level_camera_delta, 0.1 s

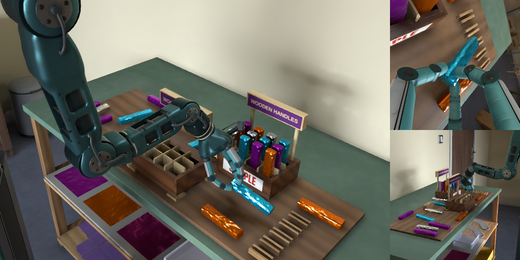R 127 734 879, 53 72 -44, -28 -34 -90, 19, tips 0 -22 152, 7 4 150, -21 12 152. Base. Camera 834, 1 55 84, 100 -2 0

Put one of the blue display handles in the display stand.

R500493496494490498485t499514494i498499499m514487491 B500500500
